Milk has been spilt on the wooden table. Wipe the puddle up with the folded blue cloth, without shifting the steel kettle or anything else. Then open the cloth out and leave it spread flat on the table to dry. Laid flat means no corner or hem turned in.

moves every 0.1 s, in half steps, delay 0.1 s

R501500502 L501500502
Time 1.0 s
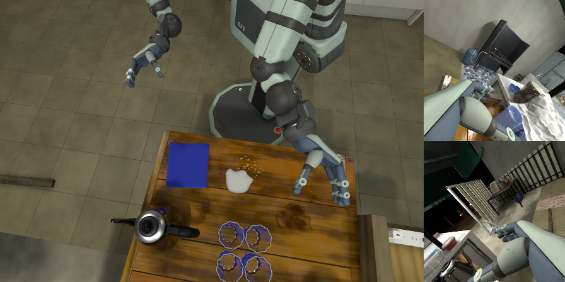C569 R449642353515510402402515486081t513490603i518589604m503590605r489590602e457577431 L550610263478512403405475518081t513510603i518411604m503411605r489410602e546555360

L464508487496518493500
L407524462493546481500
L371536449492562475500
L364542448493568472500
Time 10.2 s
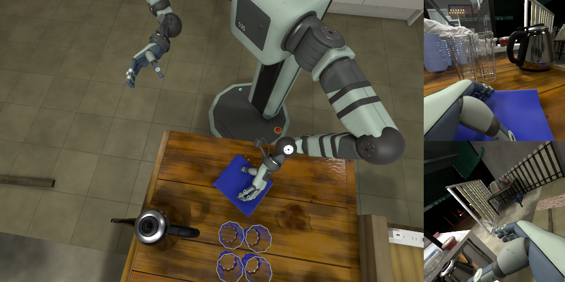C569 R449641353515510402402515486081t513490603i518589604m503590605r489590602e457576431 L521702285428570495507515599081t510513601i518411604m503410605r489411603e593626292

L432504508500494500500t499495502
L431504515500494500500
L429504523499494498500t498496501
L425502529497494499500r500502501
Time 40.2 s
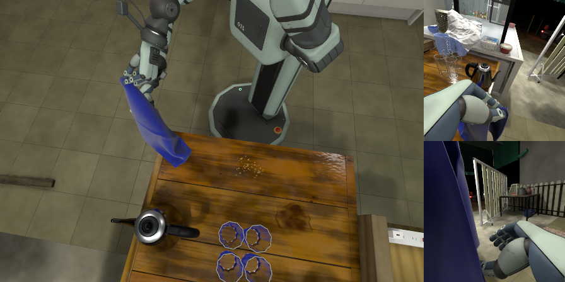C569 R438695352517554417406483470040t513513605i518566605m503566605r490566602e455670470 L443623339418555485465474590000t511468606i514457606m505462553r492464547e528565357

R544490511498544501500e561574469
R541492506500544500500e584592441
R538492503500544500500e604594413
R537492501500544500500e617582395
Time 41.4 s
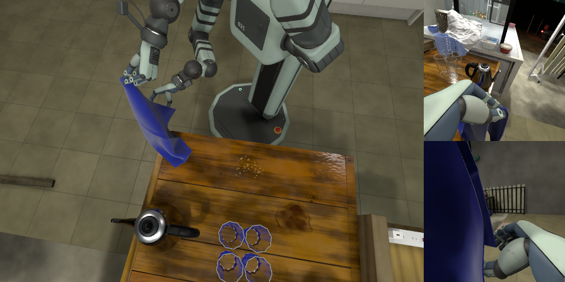C569 R448692354478554419403483515040t513513605i518566605m503566605r490566602e484694449 L443623339418555485466474590000t511468606i514457606m505462553r492464547e528566357

hold
hold
hold
R492492497500506500500t500501500i500499500m500498500r500498500e518506482
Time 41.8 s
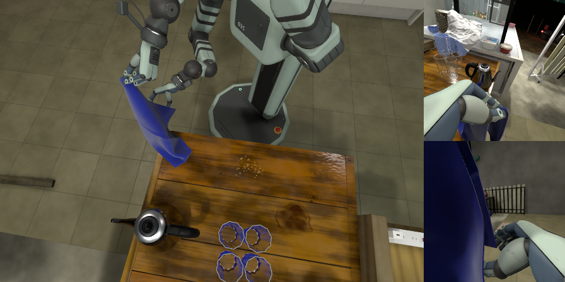C569 R448692354478554419403483515040t513513605i518566605m503566605r490566602e484694448 L443623339418555485466474590000t511468606i514457606m505462553r492464547e528566357

R480486497503514501500t500505500i500495500m500495500r500495500e535510462
R479486498503516501500t500504500i500498500m500499500r500494500e540510455
R480486497502516499500t500510498i500495499m500498499r500495500e536506457
R487490500502510499500t500501500i500499500m500498500r500499500e523502470
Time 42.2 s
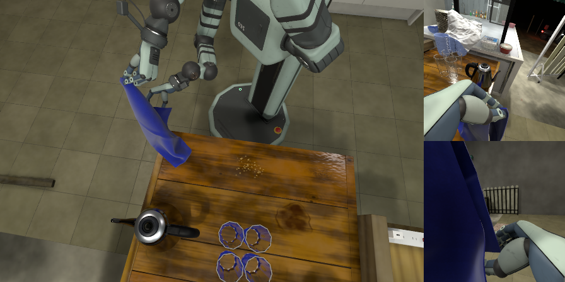C569 R443689353469555422405483526032t513518604i518562605m503563605r490561602e491696440 L443623339418555485465474590000t511468606i514457606m505462553r492464547e528566357

Rt500501500i500499500m500499500r500499500
Rt500504500i500497500m500498500r500497500
Rt500501500i500498500m500498500r500499500
Rt500503500i500496500m500495500r500496500
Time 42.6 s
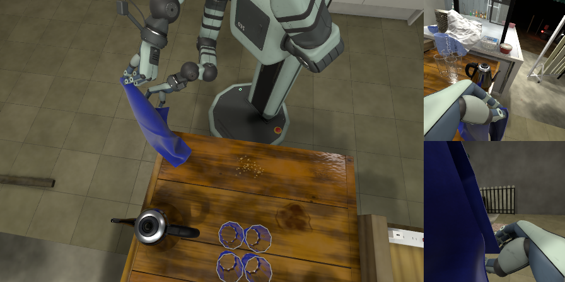C569 R442689353468555423405483527026t513522604i518559605m503561605r490558602e492696439 L443623339418555485466474590000t511468606i514457606m505462553r492464547e528566357

Rt500503500i500496500r500495500
Ri500496500m500495500
Rt500503500i500496500m500495500r500495500
Rt500503500i500496500m500495500r500495500
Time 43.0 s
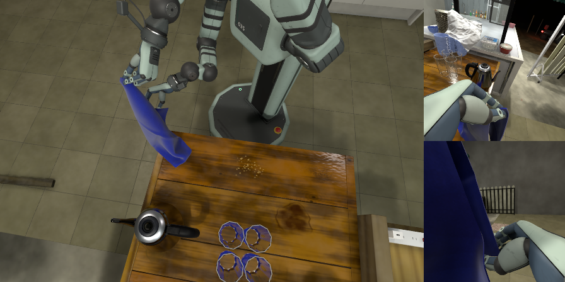C569 R442689353468555423405483527018t513524604i517555605m504555605r490553602e492696439 L443623339418555485466474590000t511468606i514457606m505462553r492464547e528566357

Ri500496500m500495500r500495500
Rt500503500i500496500m500495500r500494500
Rt500503500i500496500m500495500r500494500
Rt500503500i500496500m500495500r500494500
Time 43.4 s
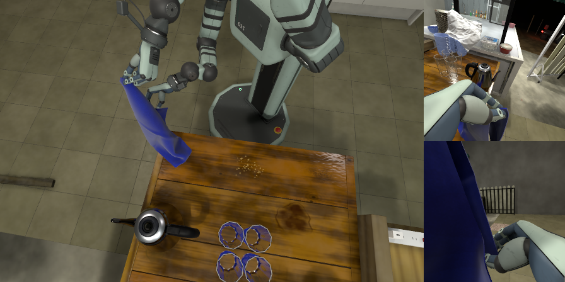C569 R442689353468555423405483527010t513527604i517550605m504549605r490547603e492696439 L443623339418555485466474590000t511468606i514457606m505462553r492464547e528566357

Rt500504500i500495500m500495500r500494500
Ri500495500m500495500r500494500
Rt499504500i500495500m500495500r500495500
Rt499504500i500495500m500495500
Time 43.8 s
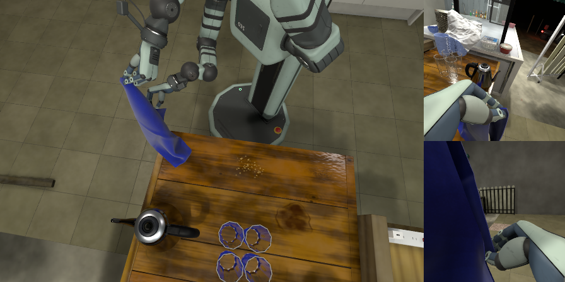C569 R442689353468555423405483527000t513531604i518545605m504543606r489540603e492696439 L443623339418555485466474590000t511468606i514457606m505462553r492464547e528566357

Rt500504500i500495499m500495499
Rt500506500i500494499
Rm500497499
Rt501507498i500496499
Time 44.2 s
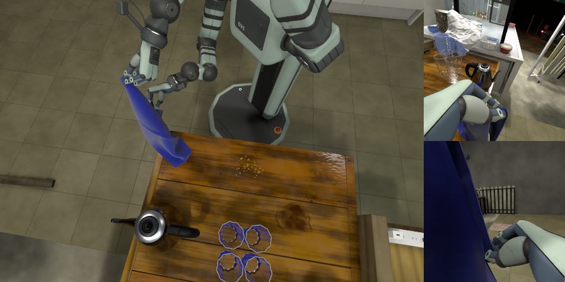C569 R442689353468555423405483527000t512531606i518542605m503541606r490538603e492696439 L443623339418555485466474590000t511468606i514457606m505462553r492464547e528566357

Rt501514495i499493497m501494498
Rt502519493i498490496m501493497
Rt502519493
hold
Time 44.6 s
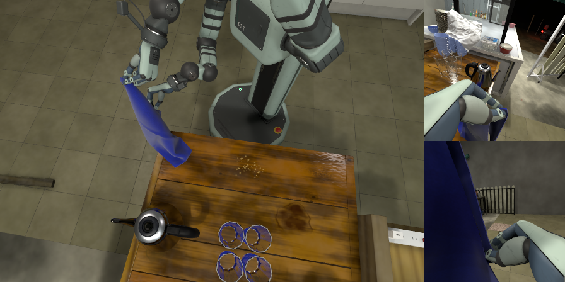C569 R442689353468555423405483527000t512532605i516542605m504540606r490538603e492696439 L443623339418555485466474590000t511468606i514457606m505462553r492464547e528566357

hold
Ri501490496
hold
R500500500
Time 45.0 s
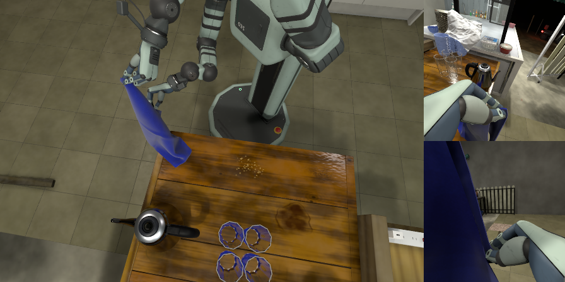C569 R442689353468555423405483527000t512532605i517541605m504540606r490538603e492696439 L443623339418555485466474590000t511468606i514457606m505462553r492464547e528566357

hold
R501498502
hold
hold
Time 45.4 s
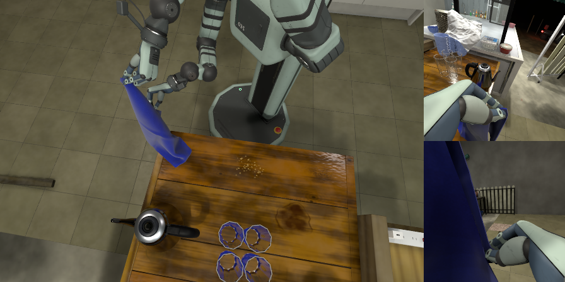C569 R442689353468555423405483527000t513532605i518541605m504540606r490538603e492696439 L443623339418555485466474590000t511468606i514457606m505462553r492464547e528566357

hold
hold
hold
R499490503499496503500 L500494487497504499500
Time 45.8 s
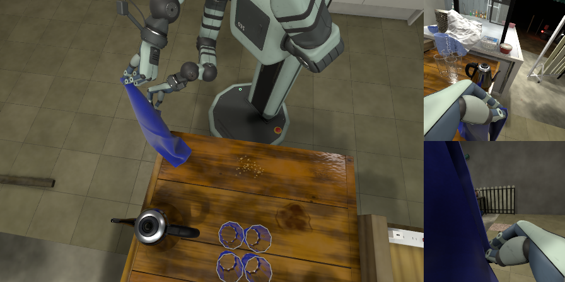C569 R442689353468555423405483527000t513532605i518541605m504540606r490538603e492696439 L443623339418555485466474590000t511468606i514457606m505462553r492464547e528566357

R497480504499490503500 L494490471495506498500
R496472506499486503500 L492488457492508497500
R496464506500484504500 L487486448492510497500
R494448505500478504500 L483484432489514497500
